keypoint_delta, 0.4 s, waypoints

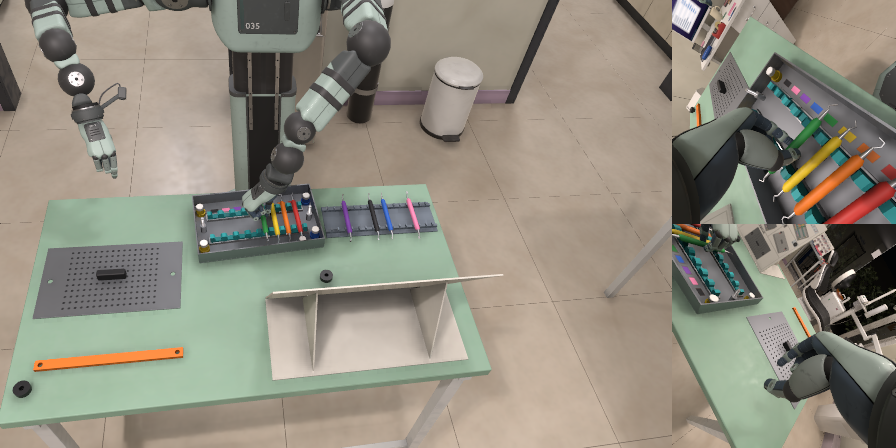R -412 907 875, 0 100 0, 46 0 -89, 13, tips 12 21 104, 12 58 106, 5 37 62, -8 33 55. L -72 1006 853, 23 97 6, 94 -24 23, 1, tips 13 -30 105, 14 -50 106, 6 -38 54, -8 -35 48. Base. Camera 1048, 8 77 64, 99 -11 0

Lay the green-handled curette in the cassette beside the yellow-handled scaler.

R500500500502500496498500504t500500500i500500500m500500500r500500499 L501511500496501499504499501t501492497i501508497m500500500r500500500 B500500500
